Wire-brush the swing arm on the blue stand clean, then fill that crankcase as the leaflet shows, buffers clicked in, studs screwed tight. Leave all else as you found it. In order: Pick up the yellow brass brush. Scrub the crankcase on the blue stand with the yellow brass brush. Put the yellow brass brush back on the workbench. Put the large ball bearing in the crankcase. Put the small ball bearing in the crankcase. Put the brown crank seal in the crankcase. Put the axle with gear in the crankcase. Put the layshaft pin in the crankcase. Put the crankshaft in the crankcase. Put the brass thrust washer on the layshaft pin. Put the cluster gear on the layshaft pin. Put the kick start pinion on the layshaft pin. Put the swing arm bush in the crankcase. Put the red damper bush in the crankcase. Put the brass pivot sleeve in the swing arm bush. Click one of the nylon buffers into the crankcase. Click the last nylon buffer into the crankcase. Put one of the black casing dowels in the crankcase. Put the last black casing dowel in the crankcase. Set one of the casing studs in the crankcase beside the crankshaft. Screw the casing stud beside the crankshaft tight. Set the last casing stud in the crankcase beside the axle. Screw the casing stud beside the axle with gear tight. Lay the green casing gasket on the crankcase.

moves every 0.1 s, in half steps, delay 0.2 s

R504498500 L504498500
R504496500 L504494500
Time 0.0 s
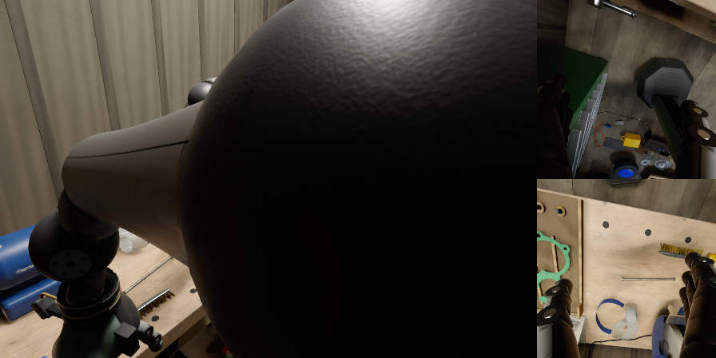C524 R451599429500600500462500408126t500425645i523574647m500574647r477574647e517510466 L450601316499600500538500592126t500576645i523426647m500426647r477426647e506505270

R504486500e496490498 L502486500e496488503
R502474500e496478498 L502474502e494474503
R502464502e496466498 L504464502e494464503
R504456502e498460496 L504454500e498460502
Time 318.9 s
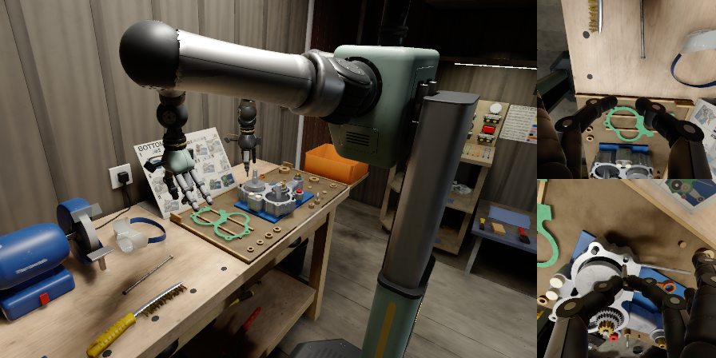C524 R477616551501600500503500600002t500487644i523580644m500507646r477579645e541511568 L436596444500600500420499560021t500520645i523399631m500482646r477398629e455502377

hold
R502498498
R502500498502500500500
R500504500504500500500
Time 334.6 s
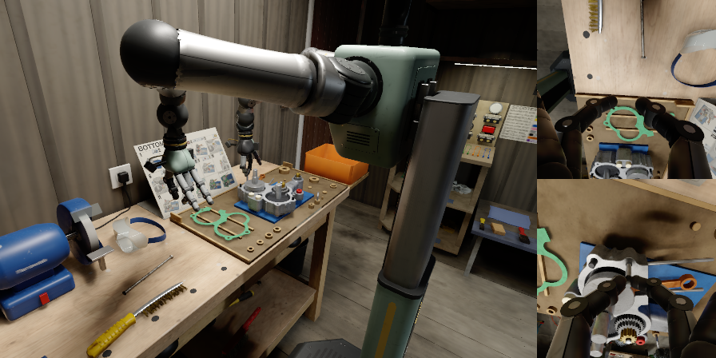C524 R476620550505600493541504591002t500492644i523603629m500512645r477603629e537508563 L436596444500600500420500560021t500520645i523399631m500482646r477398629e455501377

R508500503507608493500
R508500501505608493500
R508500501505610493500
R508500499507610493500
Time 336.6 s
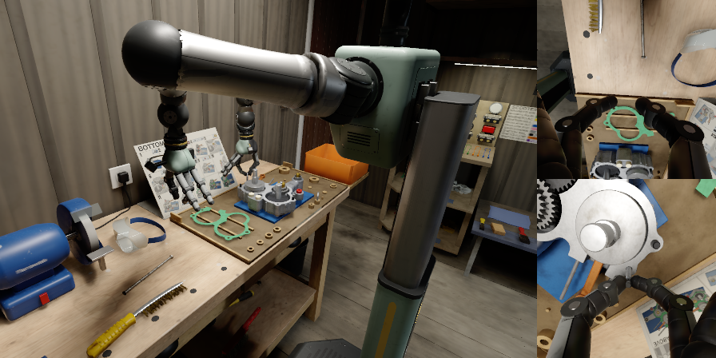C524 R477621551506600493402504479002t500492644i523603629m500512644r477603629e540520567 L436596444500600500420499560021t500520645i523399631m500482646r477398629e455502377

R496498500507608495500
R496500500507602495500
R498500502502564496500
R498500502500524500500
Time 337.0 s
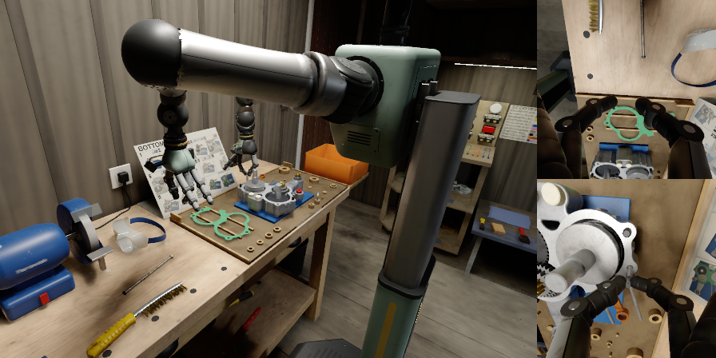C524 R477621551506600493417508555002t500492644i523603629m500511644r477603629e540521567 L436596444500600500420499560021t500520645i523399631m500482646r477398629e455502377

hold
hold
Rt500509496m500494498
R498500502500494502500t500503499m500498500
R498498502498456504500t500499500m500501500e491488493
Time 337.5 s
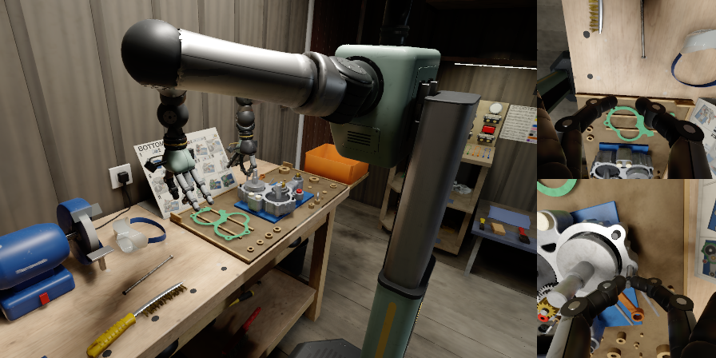C524 R477621551505600493429509570002t500492644i523603629m500511644r477603629e541523568 L436596444500600500420499560021t500520645i523399631m500482646r477398629e455502377

R500500502495414507500
R500500502495396507500m500501500e491474489
R502498502495392507500t500501499m500502500
R502498500493392509500t500499499m500504500
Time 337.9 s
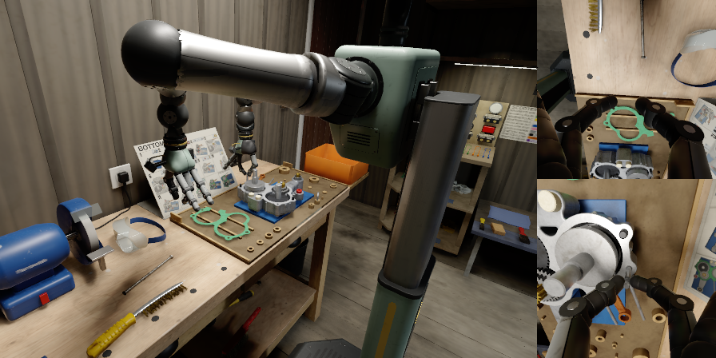C524 R476621551505600493411508544006t500489645i523603629m500512644r477603629e540521567 L436596444500600500420499560021t500520645i523399631m500482646r477398629e455502377

R504498500493390509500t500498499e493472493
R504498502495390507500t500498499m500502500
R504498500495390507500t500499499m500499500
R504496498493392507500
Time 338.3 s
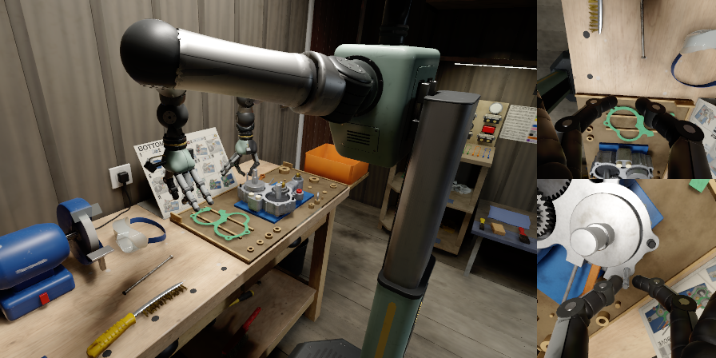C524 R476621551505600493410501456012t500486645i523603629m500515644r477603629e539513566 L436596444500600500420499560021t500520645i523399631m500482646r477398629e455502377

R504498498493392507500t500496500m500500501
R504498500493392507500m500502502e495498495
R504498500493394507500t500496501e498510500
R504500502495394507500e496504498
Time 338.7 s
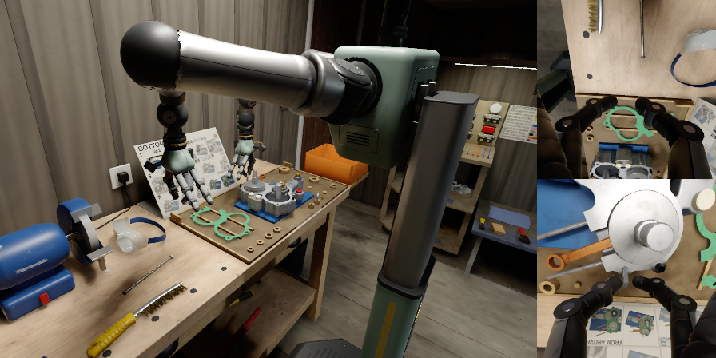C524 R476621551505600493462495407012t500485644i523603629m500515645r477603629e538509564 L436596444500600500420499560021t500520645i523399631m500482646r477398629e455502377

R504500500495394507500e496504498
R504498500493392507500t500499500m500501500e496502498
R504498500493394507500e498504500
R504498500495392507500e496500498
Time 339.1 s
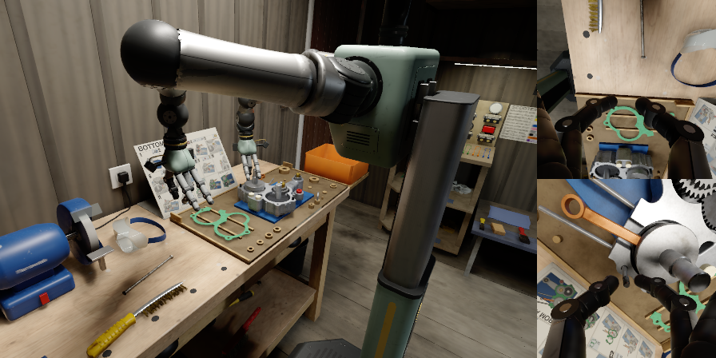C524 R477621551505600493550491414018t500482645i523603629m500517646r477603629e538510564 L436596445500600500420500560021t500520645i523399631m500482646r477398629e455502377

R504500500495392507500e496504498
R502498500493392507500e496506498
R504498500493394507500e498504500
R504498500493392507500e496502498
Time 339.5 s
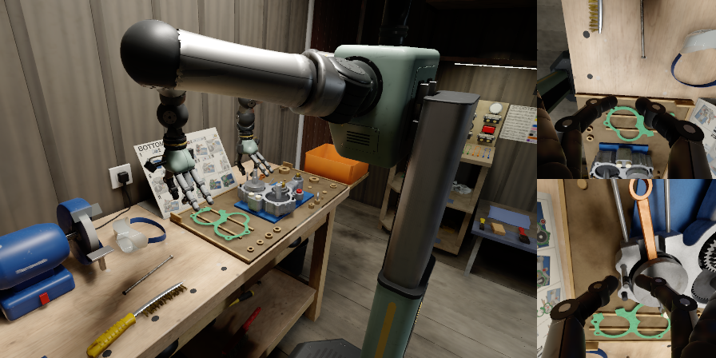C524 R477621551505600493594493468019t500481645i523603629m500518646r477603629e538509564 L436596444500600500420499560021t500520645i523399631m500482646r477398629e455502377

R504498500495394507500e495502493
R504500500495392507500e496504498
R502498502493392507500e495502495
R502498502493390507500e495500495
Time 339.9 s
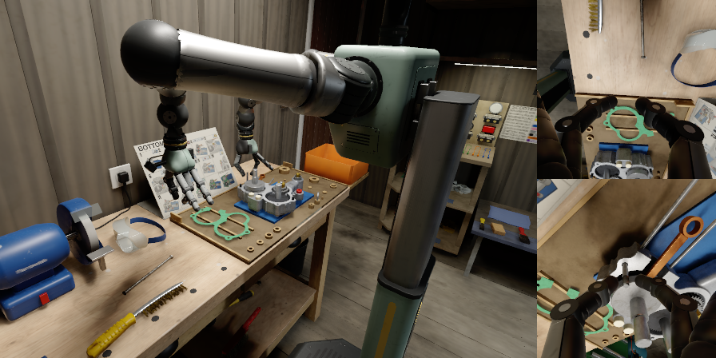C524 R477621551505600493589498546019t500481645i523603629m500518646r477603629e538509564 L436596444500600500420500560021t500520645i523399631m500482646r477398629e455502377

R502500500493392509500e497502496
R502498500493394507500
R504498500495402507500
R504496498497436506500
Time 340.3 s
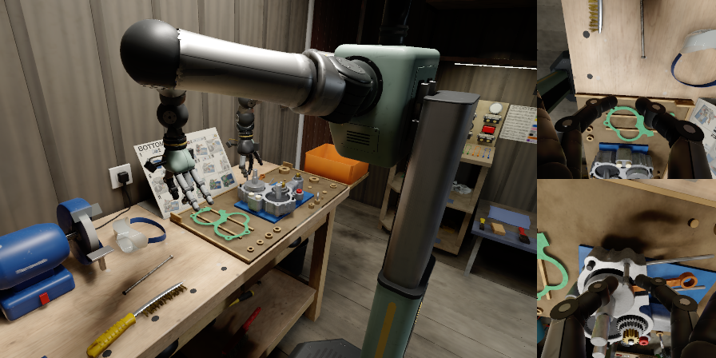C524 R476621551505600493527506596019t500481645i523603629m500518646r477603629e538509564 L436596444500600500420500560021t500520645i523399631m500482646r477398629e455502377

R504498498
hold
R504498502500500500500
hold
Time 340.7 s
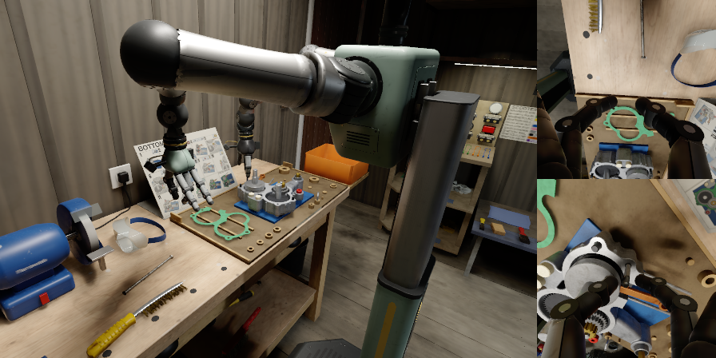C524 R476621551505600493479508598019t500481645i523603629m500518646r477603629e537506562 L436596444500600500420499560021t500520645i523399631m500482646r477398629e455502377

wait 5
R502498500
hold
hold
hold
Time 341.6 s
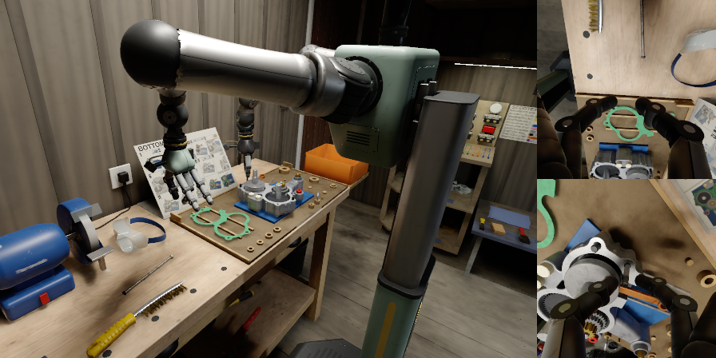C524 R476621551505600493479508598019t500481645i523603629m500518646r477603629e537506562 L436596444500600500420499560021t500520645i523399631m500482646r477398629e455502377

Rt500507500m500492498
hold
Rt500508499m500492497
Rt500509498m500493497
R504498500t500509498m500493497
Rt500509498m500493497
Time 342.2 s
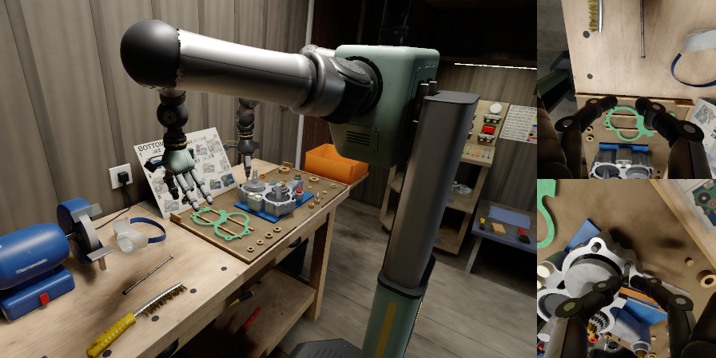C524 R476621551505600493479508598007t500486645i523603629m500511644r477603629e537506562 L436596444500600500420499560021t500520645i523399631m500482646r477398629e455502377

Rt500509498
Rt500510497
R504498502t500512496
Rt500513494
Rt500514493
hold
R503498504500508500500
R503498504502546498500
R503498504505586495500
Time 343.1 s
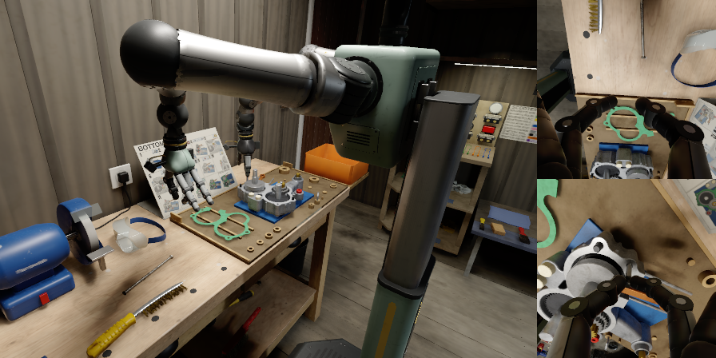C524 R476621550505600493480508598002t500491645i523603629m500511644r477603629e537506562 L436596444500600500420499560021t500520645i523399631m500482646r477398629e455502377

R503498504507606493500
R505498505507610493500
R506500503507610493500
R506498503507608493500
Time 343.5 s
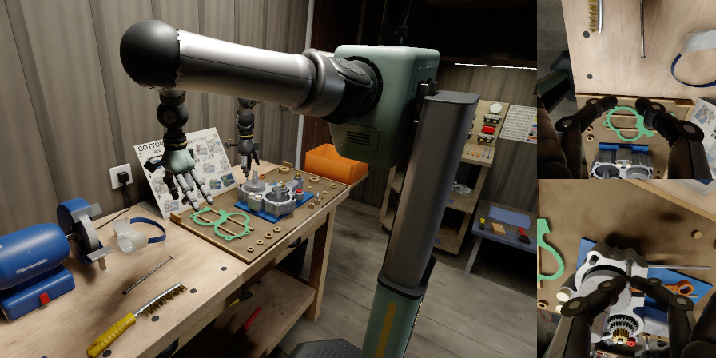C524 R476621551505600493531505595003t500491645i523603629m500511644r477603629e538510564 L436596444500600500420500560021t500520645i523399631m500482646r477398629e455502377

R508498503505608493500
R508500501505610493500
R508498499507610491500
R508498499507610491500e495520495
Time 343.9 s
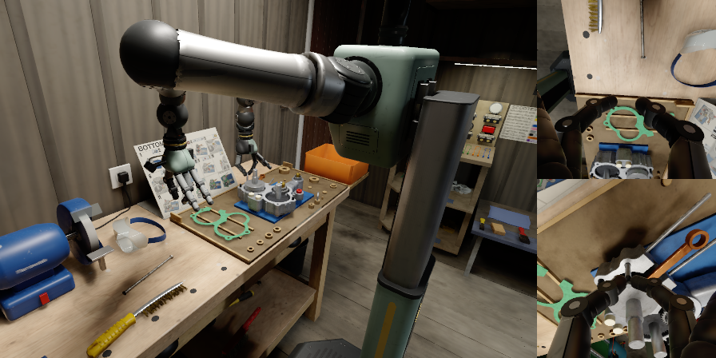C524 R476621551505600493590499543003t500492645i523603629m500512644r477603629e540516567 L436596444500600500420500560021t500520645i523399631m500482646r477398629e455502377

R508500497505610493500e496508498
R508498497505608493500e497500496
R507498495505608493500e495500493
R507498495505608493500
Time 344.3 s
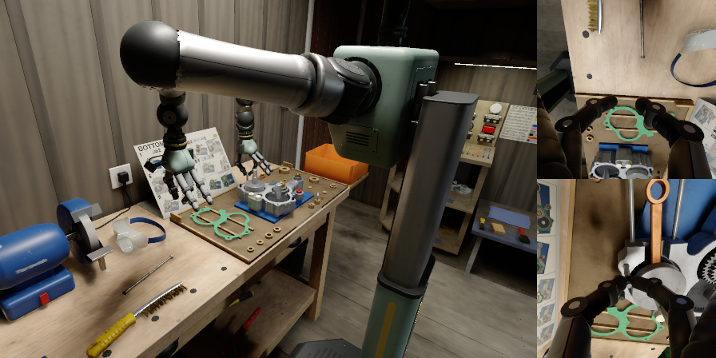C524 R476621551505600493593493463003t500492644i523603629m500512645r477603629e541520568 L436596445500600500420500560021t500520645i523399631m500482646r477398629e455502377

R505498495505610493500e491506495
R505498493505608493500e487494492
R503498492505606493500e493498491
R501498492505606493500e491504491
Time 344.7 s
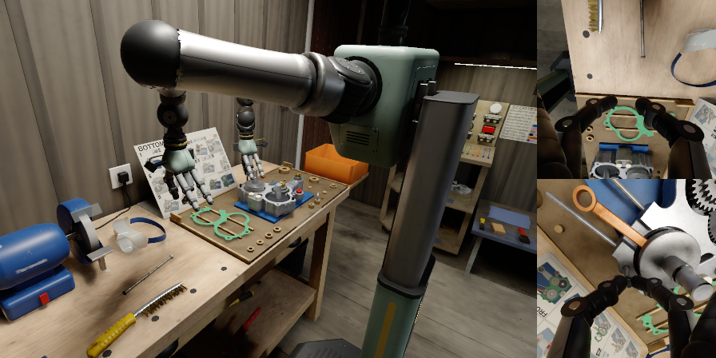C524 R477621552505600493536492407003t500492644i523603629m500512645r477603629e541520568 L436596445500600500420500560021t500520645i523399631m500482646r477398629e455502377

R501498492505606493500e495506491
R501498494505610493500e493506493
R499498494505608495500e493500495
R497498494505610495500e495506495
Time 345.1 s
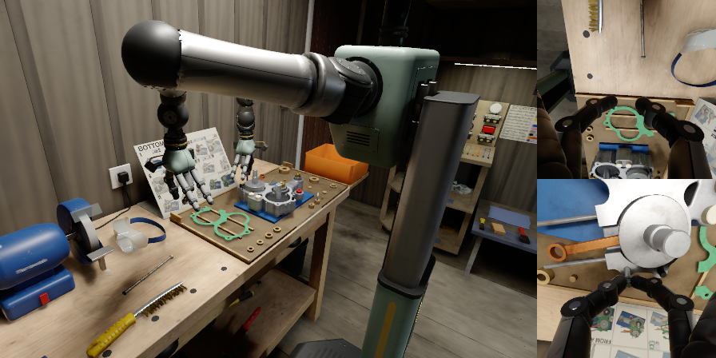C524 R477621551505600493457496410003t500492644i523603629m500512645r477603629e541520568 L436596445500600500420500560021t500520645i523399631m500482646r477398629e455502377

R497498496505608495500e497500494
R496498498505608495500e493502495
R496498498507608493500e491504491
R496498500507610493500e495502491
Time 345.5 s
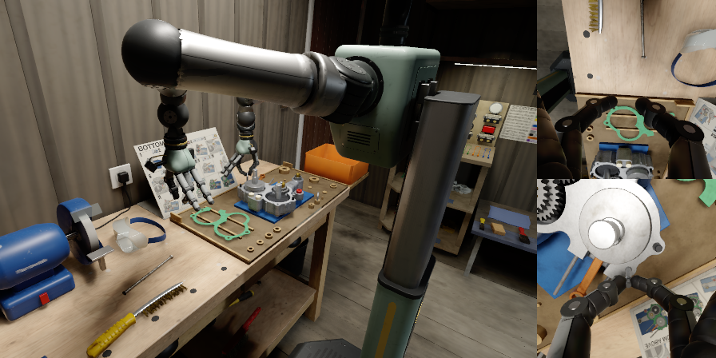C524 R477621551505600493405503469002t500492644i523603629m500512644r477603629e541520568 L437596444500600500420499560021t500520645i523399631m500482646r477398629e455501377

R496498500507608495500e497504496
R498498502507602495500
R498498502502564496500
R500498504500526500500
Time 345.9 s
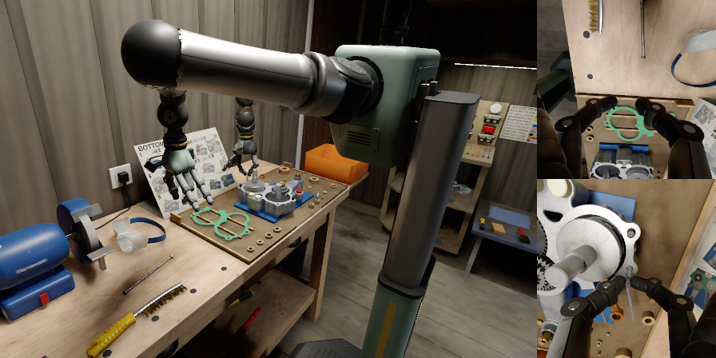C524 R477621551506600493412508547002t500491645i523603629m500511644r477603629e540520567 L436596444500600501420499560021t500520645i523399631m500482646r477398629e455502377

hold
hold
Rt500509496m500494498
R498498502500492502500t500503498m500498499
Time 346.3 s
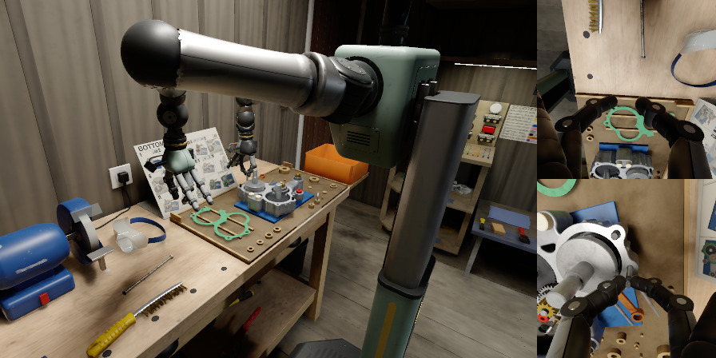C524 R477621551505600493429509570002t500491645i523603629m500511644r477603629e541523568 L436596444500600500420499560021t500520645i523399631m500482646r477398629e455502377

R498498502498456504500t500499500m500501500
R500498502495416505500e489478489
R500498502495394507500m500502500
R502498500495392509500t500500499
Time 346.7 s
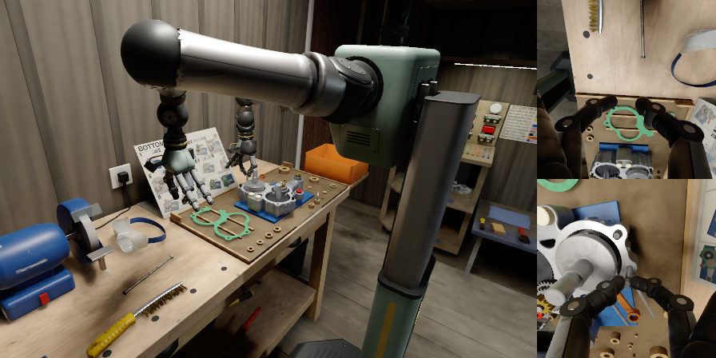C524 R477621551505600493421509560004t500489645i523603629m500511644r477603629e541522567 L436596444500600500420499560021t500520645i523399631m500482646r477398629e455502377

R502498500493392509500t500499499m500504500e491470491
R504500502493390507500t500498499
R504498500495388507500m500501500
R504498498495390507500t500499499m500499500
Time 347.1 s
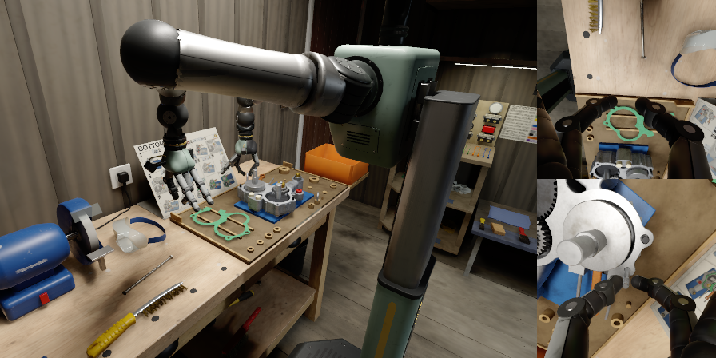C524 R476621551505600493401504486009t500487645i523603629m500513644r477603629e539516566 L436596444500600500420499560021t500520645i523399631m500482646r477398629e455502377

R504498500493392507500m500498500
R504498498493392507500t500498500m500499501e495494495
R504498500493394507500t500497500m500500501e496502498
R506500501493394507500t500496501m500502502e498504500
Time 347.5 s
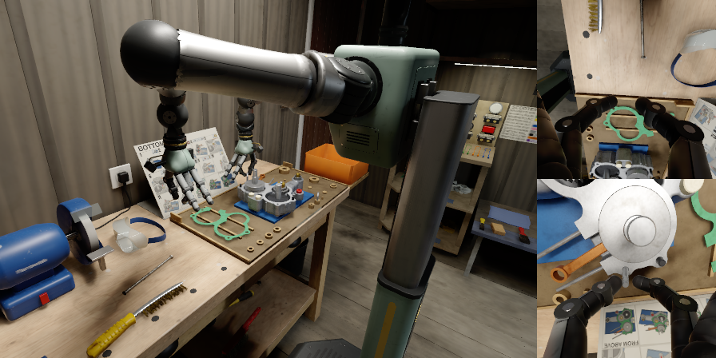C524 R476621551505600493444497417011t500485644i523603629m500514644r477603629e538510564 L436596444500600500420500560021t500520645i523399631m500482646r477398629e455502377

R504498502495392507500e496500498
R504498500495392507500m500502501e496500498
R504498498493392507500e496502498
R504498500493390507500t500499500m500501500e495504493
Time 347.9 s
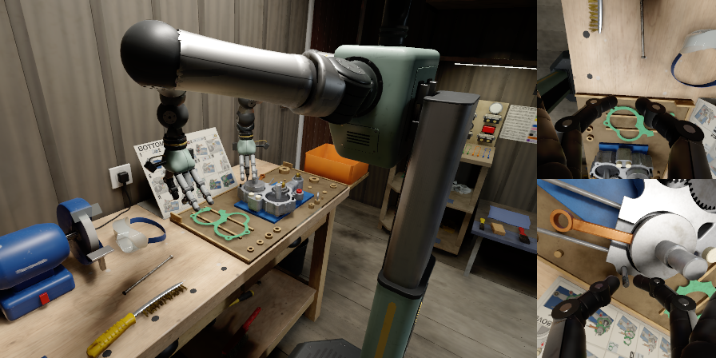C524 R476621551505600493531492405016t500482645i523603629m500516646r477603629e538509564 L436596445500600500420499560021t500520645i523399631m500482646r477398629e455502377

R504498502495394507500e495504493
R504500500495392507500e496504498
R504498500493392509500e498502498
R502498500493394507500e496504498
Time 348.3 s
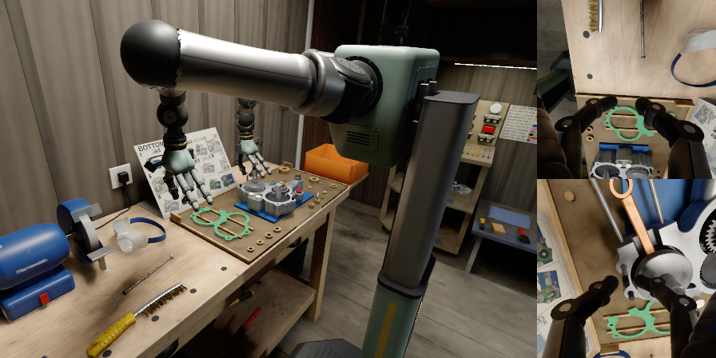C524 R477621551506600493585492449018t500481645i523603629m500517646r477603629e538509564 L436596444500600500420499560021t500520645i523399631m500482646r477398629e455502377

R502498500493392507500e496506498
R504500500493392507500e495504493
R504498502495394507500e496498498
R502498500495394509500e497504496
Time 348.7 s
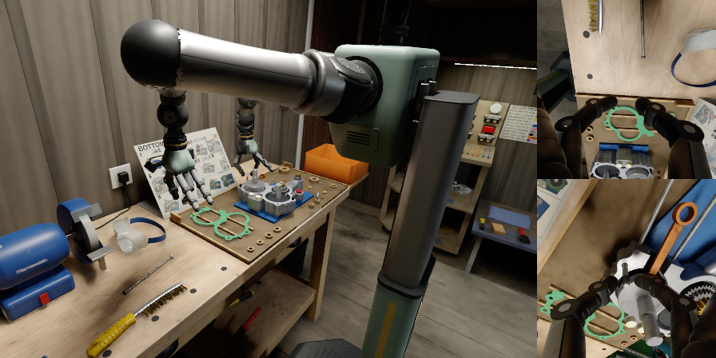C524 R477621551505600493596497528018t500481645i523603629m500517646r477603629e538510564 L436596444500600500420500560021t500520645i523399631m500482646r477398629e455502377

R502498500493392507500e496508498
R504498500493390507500
R504498500495392507500
R502498500495400507500
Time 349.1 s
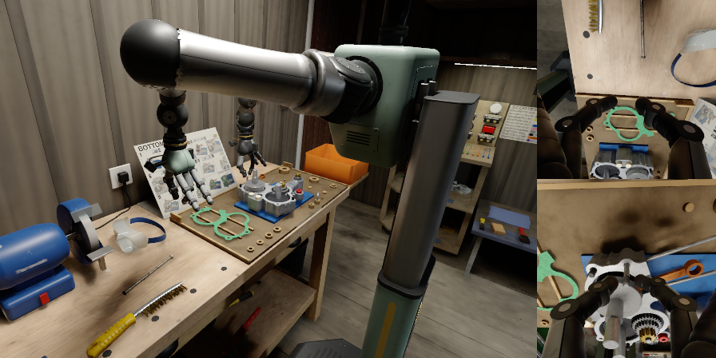C524 R476621551505600493547504588018t500481645i523603629m500517646r477603629e538509564 L436596444500600500420499560021t500520645i523399631m500482646r477398629e455502377

R502498498495436505500
hold
hold
hold
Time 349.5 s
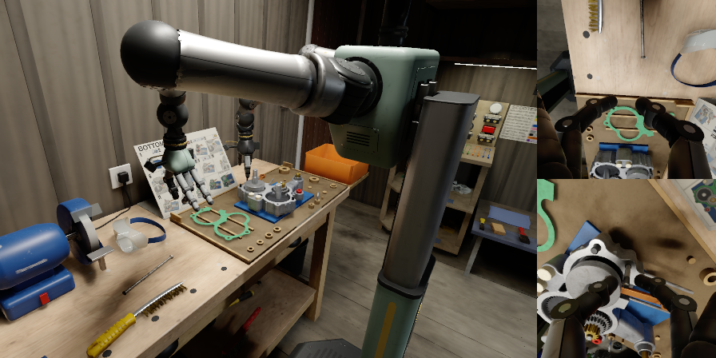C524 R476621551505600493480508598018t500481645i523603629m500517646r477603629e536505562 L436596444500600501420499560021t500520645i523399631m500482646r477398629e455502377

hold
Rt500507500m500497501
R504498500t500508499m500492497
Rt500508499
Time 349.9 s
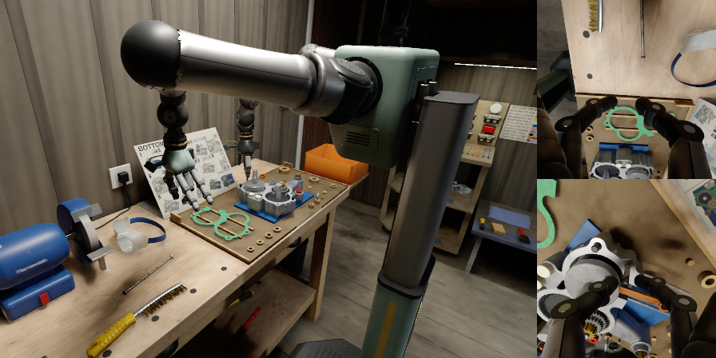C524 R476621551505600493479508598018t500481645i523603629m500517646r477603629e536505562 L436596445500600500420499560021t500520645i523399631m500482646r477398629e455502377

Rt500509498m500492497
Rt500508498m500493497
Rt500509498m500493497
hold
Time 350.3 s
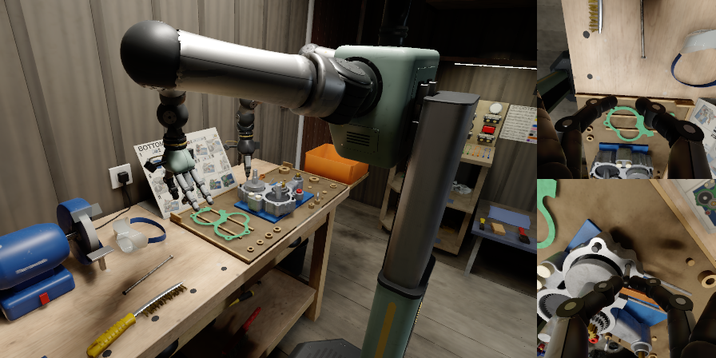C524 R476621551505600493480508598004t500488645i523603629m500510644r477603629e536505562 L436596444500600500420499560021t500520645i523399631m500482646r477398629e455502377

Rt500509498m500493497
Rt500510497
Rt500512495
Rt500514494
hold
R503500504502506500500
R503500504504544497500
R503500504505586495500
R503500504505604493500
